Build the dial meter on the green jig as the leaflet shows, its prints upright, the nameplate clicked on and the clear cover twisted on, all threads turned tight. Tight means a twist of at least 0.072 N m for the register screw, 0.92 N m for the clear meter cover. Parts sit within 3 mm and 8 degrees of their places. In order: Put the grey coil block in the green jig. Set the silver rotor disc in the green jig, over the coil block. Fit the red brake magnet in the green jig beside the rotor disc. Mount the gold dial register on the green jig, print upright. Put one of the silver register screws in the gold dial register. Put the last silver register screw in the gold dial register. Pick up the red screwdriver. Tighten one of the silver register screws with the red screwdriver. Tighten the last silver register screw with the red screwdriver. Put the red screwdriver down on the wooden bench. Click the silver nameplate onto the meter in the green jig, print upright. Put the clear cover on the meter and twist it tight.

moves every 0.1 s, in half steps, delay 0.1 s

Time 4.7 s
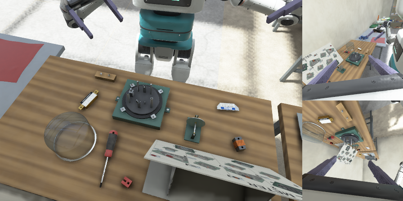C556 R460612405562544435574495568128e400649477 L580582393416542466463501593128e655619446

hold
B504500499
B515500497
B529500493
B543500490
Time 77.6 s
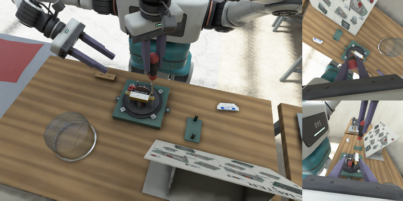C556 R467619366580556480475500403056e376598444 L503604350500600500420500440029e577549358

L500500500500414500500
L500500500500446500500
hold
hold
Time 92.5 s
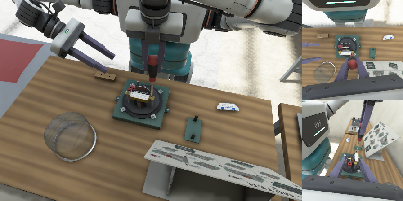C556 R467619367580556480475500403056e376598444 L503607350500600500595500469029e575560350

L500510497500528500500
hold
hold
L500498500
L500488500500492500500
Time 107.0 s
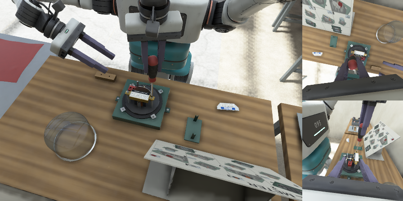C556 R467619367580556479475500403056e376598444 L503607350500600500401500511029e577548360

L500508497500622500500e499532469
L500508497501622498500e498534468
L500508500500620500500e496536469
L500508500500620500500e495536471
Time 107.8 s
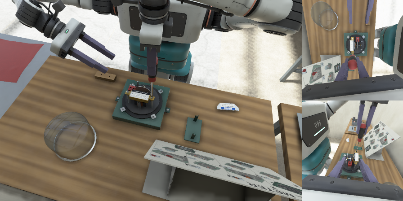C556 R467619366580556479475500403056e376598444 L503607350500600500533500594029e575560350

L500508500500620500500e498506496
L500508500500622500500e500504497
L501508498500622500500e501500498
L501508498500620500500e502504497
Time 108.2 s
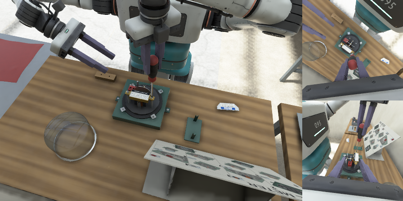C556 R467619367580556479475500403056e376598444 L503607350500600500595500533029e575560350

L501508498500620500500e501502498
L500506500500614500500e500504497
L500498500500572500500
L500488500500518500500e500484513
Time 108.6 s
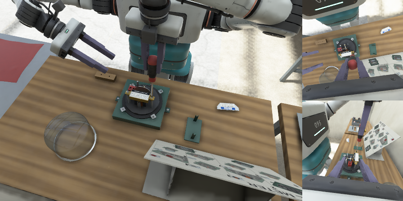C556 R467619366580556480475500403056e376598444 L503607350500600500592500460029e575561349

L500488500500456500500e506462528
L500492500500406500500e506460531
L498498499500384500500e505464529
L498500499500382500500
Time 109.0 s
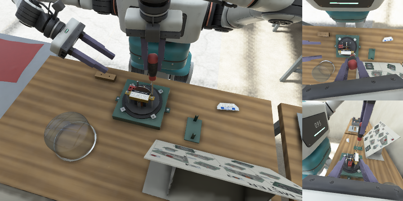C556 R467619366580556480475500403056e376598444 L503605350500600500599500516029e576553355

L498500499500382500500
L498500499500382500500e502466532
L498500499500380500500
L500500500498380499500
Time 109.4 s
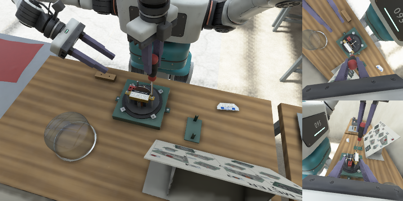C556 R467619366580556480475500403056e376598444 L503605350500600501549499587029e576546362

L501500498498382499500
L501500498500382500500
L501500498500382500500
L500500500498382499500e491470544
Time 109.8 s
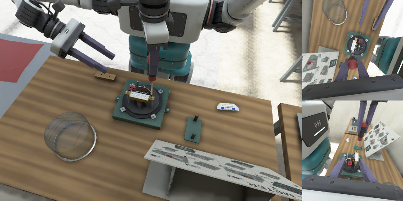C556 R467619366580556480475500403056e376598444 L503606350500600501463499593029e575540369

L500500500498380499500
L501500498500380500500e494482531
L503500500500382500500e501496508
L503500500500382500500e504502498
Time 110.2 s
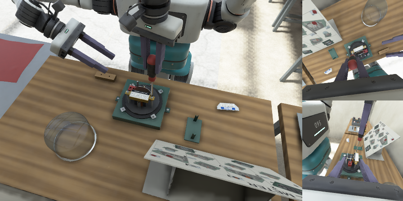C556 R467619366580556480475500403056e376598444 L503606350500600500404500529029e574537375

L502500501500382500500e501500498
L500500500498380499500e500500500
L500500500498380499500e498498503
L502502501500386500500e500500500
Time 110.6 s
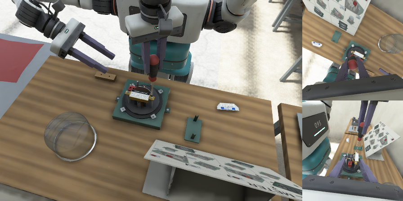C556 R467619366580556480475500403056e376598444 L503606350500600500418500443029e574536375

L502500501500406500500e503504492
L500500500500430500500
L500500500500462500500
hold
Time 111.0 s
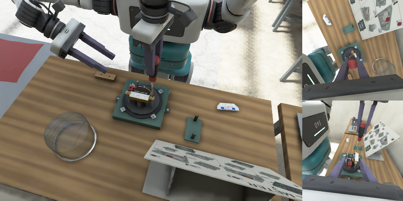C556 R467619366580556480475500403056e376598444 L503606350500600500458500409029e574536375

hold
hold
L500506500502500501500
L500512500502504501500
L500510500500526500500
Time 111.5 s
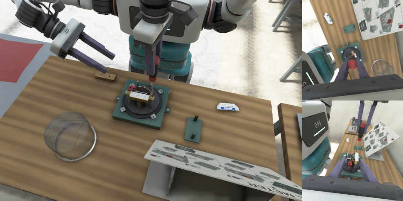C556 R467619366580556480475500403056e376598444 L503607350500600500458500409029e575536375

L500508500500552500500
L501508498501578498500
L501508498501598498500
L501508498500606500500
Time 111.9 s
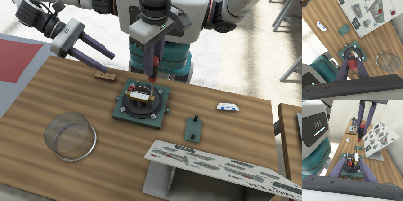C556 R467619367580556479475500403056e376598444 L503607350500600500423500436029e576541369

L501508498500608500500
L501508498500608500500
L500508497501608498500e502530466
L500508497501608498500e499530469
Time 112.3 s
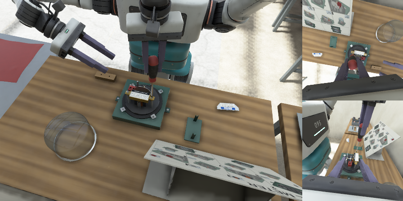C556 R467619367580556479475500403056e376598444 L503607350500600500401500511029e577547361

L501508498500608500500e499532469
L501506498500610500500e501532470
L498506499500610500500
L498506499500608500500
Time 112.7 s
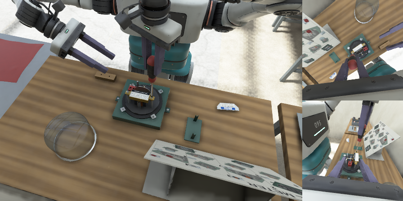C556 R467619366580556479475500403056e376598444 L503607350500600500440500580029e577554354

L500506500500608500500
L500506500500608500500e495530478
L500506500500608500500
L500506500500608500500e497514490
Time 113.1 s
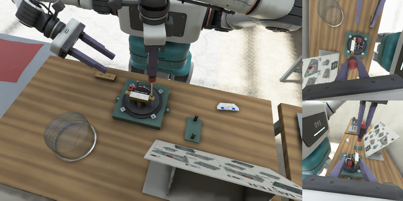C556 R467619366580556479475500403056e376598444 L503607350500600500515500599029e575560350

L500506500500610500500e501504498
L500506500500610500500e503500500
L500506500500610500500e501506496
L500506500500610500500e501506496
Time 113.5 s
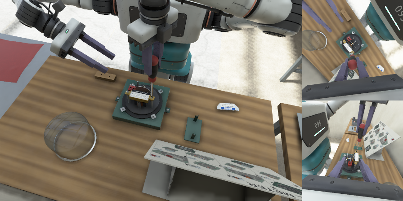C556 R467619366580556479475500403056e376598444 L503607350500600500582500558029e575560349

L500506500500610500500e501502498
L500506500500612500500e501504498
L500506500500614500500e503500500
L500506500500614500500e501506496
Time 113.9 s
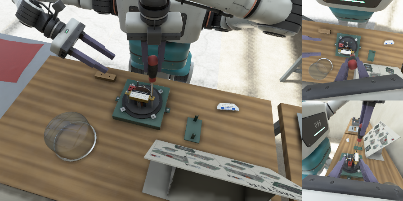C556 R467619367580556480475500403056e376598444 L503607350500600500598500483029e575560350

L500506500500614500500e502504497
L500506500500614500500e499510494
L502506501500608500500
L500506500500572500500
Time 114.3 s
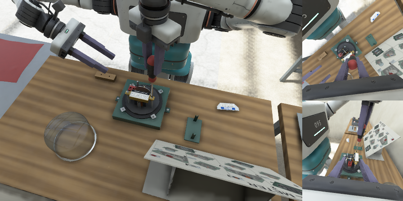C556 R467619367580556480475500403056e376598444 L503607350500600500558500418029e575562348

hold
L500506500500514500500
L502506501500512500500
hold
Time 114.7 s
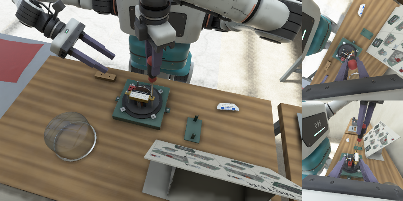C556 R467619367580556479475500403056e376598444 L503607350500600500542500409029e575563348

L500504500
L499486502501506498500
L499470502500494500500
L498466503500454500500e498468522
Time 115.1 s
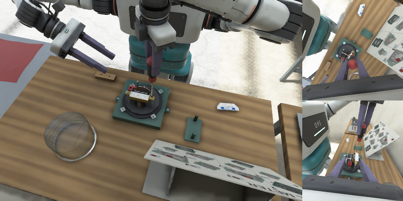C556 R467619366580556480475500403056e376598444 L503607350500600501542501409029e574562348

L496480505500412500500e500462526
L492498501498394499500e500468523
L490502500501392498500
L488500503500392500500e494470523
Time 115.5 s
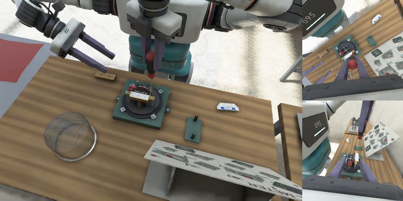C556 R467619366580556480475500403056e376598444 L502603350500600500588500452029e574555353

L485498503500390500500e492466529
L482498504500390500500e489468530
L480498502500392500500e486470530
L479498504500392500500e482470532
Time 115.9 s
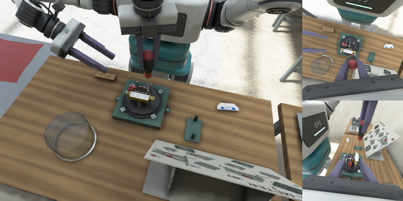C556 R467619366580556480475500403056e376598444 L498603351500600501595499532029e571548360

L478498505500390500500e481470533
L478500505500390500500e480472535
L476500504500390500500e476472537
L476500504498392499500e475474539
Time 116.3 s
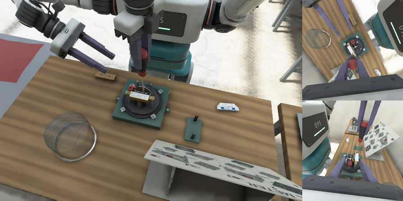C556 R467619366580556480475500403056e376598444 L494602352500600501541499591029e566542367

L478500505498392499500e473476540
L478500505500390500500e472478542
L478500505500390500500
L478500505500392500500e474488526
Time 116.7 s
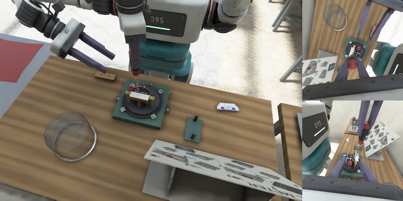C556 R467619366580556480475500403056e376598444 L489603353500600501460499592029e559537376

L481502505498392499500e480496512
L482502504498390499500e481500508
L481502505500390500500e482500506
L482502506500392500500e486502504
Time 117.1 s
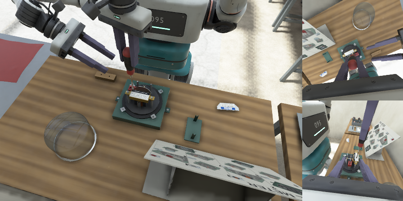C556 R467619366580556480475500403056e376598444 L484603354500600500406500533029e555536378

L486502504500392500500e488502503
L489502504500390500500e490504500
L492500504500390500500e490502503
L495500503500390500500e492500504
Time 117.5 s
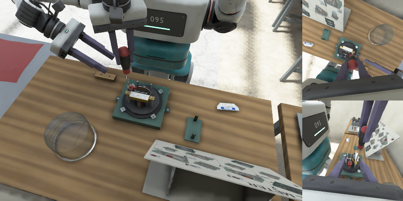C556 R467619366580556480475500403056e376598444 L481603355500600500411500454029e553537379

L496500502500398500500e496500499
L497500500500436500500
hold
hold
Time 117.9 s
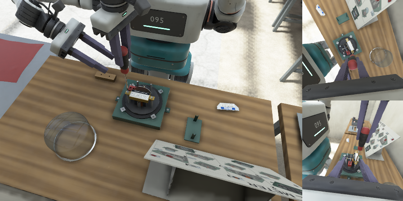C556 R467619366580556480475500403056e376598444 L480604355500600500452500412029e552537379

hold
hold
L502502501501456498500
L500504503501420498500
L500502503500440500500
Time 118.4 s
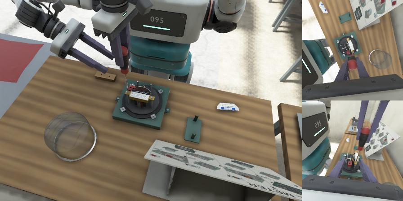C556 R467619366580556480475500403056e376598444 L481604356500600501473501404029e551536382

hold
L501500498
hold
hold
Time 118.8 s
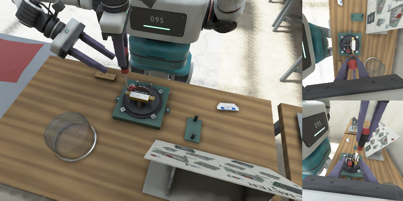C556 R467619366580556480475500403056e376598444 L481604356500600500490500401029e551535383

hold
L500500500
L498502499
L498506499
L498508499
L500510500
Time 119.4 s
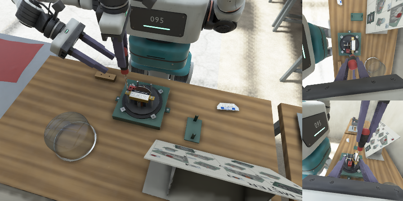C556 R467619366580556480475500403056e376598444 L480605356500600500489500401029e550536383

L500510500
L500508500
L500500500
hold
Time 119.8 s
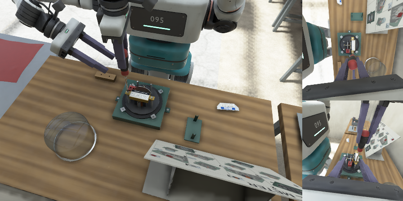C556 R467619366580556479475500403056e376598444 L480606356500600500489500401029e550536383

hold
hold
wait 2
L499504502500524500500
L497508500500554500500
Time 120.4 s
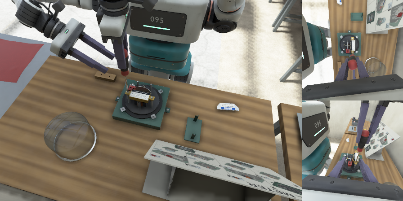C556 R467619366580556480475500403056e376598444 L480606356500600500482500402029e551536382

L498508499500584500500
L498510499500608500500
L498508499502618501500
L498508499502620501500
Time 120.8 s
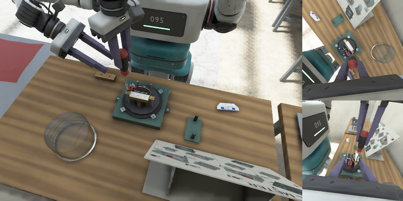C556 R467619367580556479475500403056e376598444 L480606356501600500421500439029e553540373

L500508500502620501500e508524461
L500508500502620501500
L500508500502620501500
L500508500503620500500
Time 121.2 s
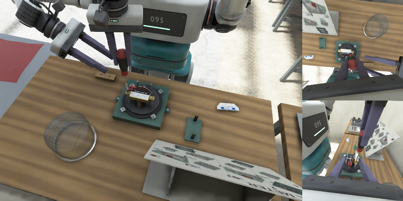C556 R467619367580556479475500403056e376598444 L480606356500600499403500524029e554545365

L501508498503620500500
L501508498502620501500
L502508497500620500500e500528472
L502508497501620498500e497528475
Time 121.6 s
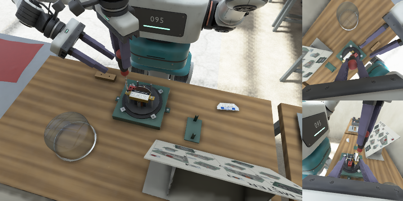C556 R467619367580556479475500403056e376598444 L480606356500600500458500591029e554552358

L502508497501620498500e496530473
L504508498500620500500e497532475
L503508500498620499500e495532478
L503508500498620499500e492524484
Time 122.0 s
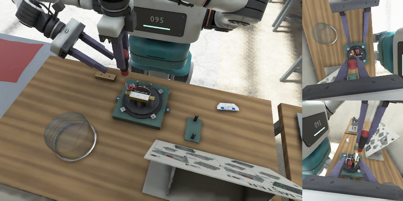C556 R467619367580556479475500403056e376598444 L480606356499600500545500589029e554558353

L500508500500620497500e493512492
L500508500500620497500e496502499
L500508500500620497500e496504499
L500508500501612498500e495508496
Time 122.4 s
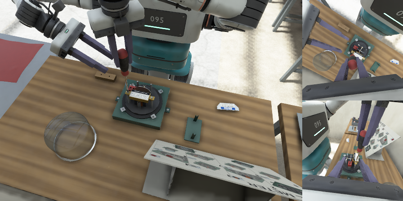C556 R467619367580556479475500403056e376598444 L480606356500600500598500521029e553559353

L500508497501570498500e497506498
L500508500500526500500
L500508500
hold
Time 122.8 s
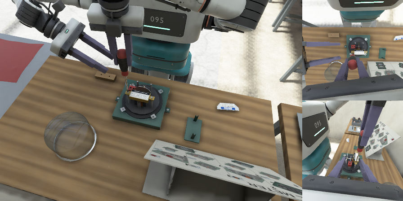C556 R467619367580556479475500403056e376598444 L480606356499600500599501489029e553560352

L498506499
L498498499
L500488500501492498500e500480516
L499488502500450500500e504462527
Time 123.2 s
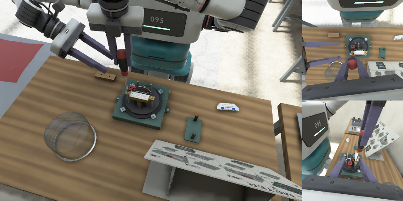C556 R467619366580556480475500403056e376598444 L480605356500600501600500492029e553558354

L499494502498406499500e506462528
L500498500498386499500
L500500497500382500500
L498500499499380502500e506472528
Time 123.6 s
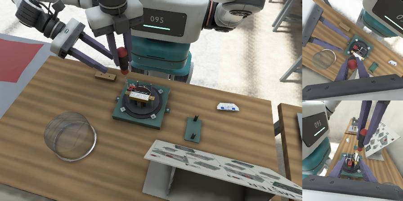C556 R467619366580556480475500403056e376598444 L480605356501600500576499565029e554551359

L500500500500380500500
L500500500500382500500
L500500497500382500500e501470534
L501500498500380500500e499474530
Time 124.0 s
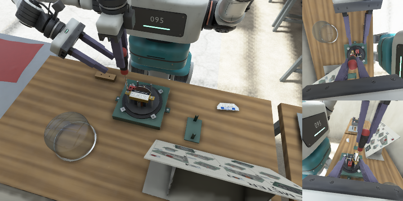C556 R467619366580556480475500403056e376598444 L480605355500600501497499600029e554545366

L500498500498380499500
L501500498498382499500
L501500498500382500500
L502500501500382500500e494476543
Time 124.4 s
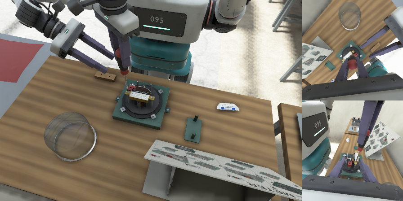C556 R467619366580556480475500403056e376598444 L480605355500600500420500560029e553540372

L502500501498382499500
L502500501498380499500e490482535
L500500500500380500500e498492516
L501502498500382500500e499498504
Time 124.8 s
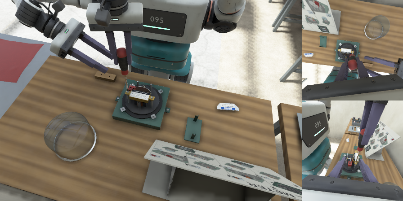C556 R467619366580556480475500403056e376598444 L480605356500600500403500474029e552537379

L502502501500382500500e500500500
L500500503500382500500e500500500
L499498502500384500500
L500500500500404500500
